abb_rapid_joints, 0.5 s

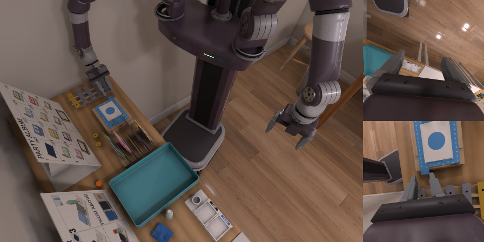R joints 40 68 20 81 48 35 21, 378 -330 856, 9 49 -87, 96 -26 -5, 32. L joints 48 13 31 100 0 37 -48, 302 452 1110, 0 0 -100, 0 100 0, 94. Torso joints 860. Base. Camera 828 361 1765, -48 -27 -83, -56 82 6
T_ROB_R: MoveAbsJ [40.0,68.2,20.4,81.5,47.7,35.4,20.7], vmax, fine, tool0;
T_ROB_R: g_MoveTo 31.9;
T_ROB_L: MoveAbsJ [47.7,12.6,30.6,100.4,0.0,36.5,-47.7], vmax, fine, tool0;
T_ROB_L: g_MoveTo 94.0;
Set_torso [860.5];
Set_base [0.0,0.0,0.0];

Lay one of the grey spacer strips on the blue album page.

T_ROB_R: MoveAbsJ [35.4,64.5,17.6,91.0,22.7,15.5,47.7], vmax, fine, tool0;
T_ROB_L: MoveAbsJ [47.7,12.5,30.6,100.4,0.0,36.5,-47.7], vmax, fine, tool0;
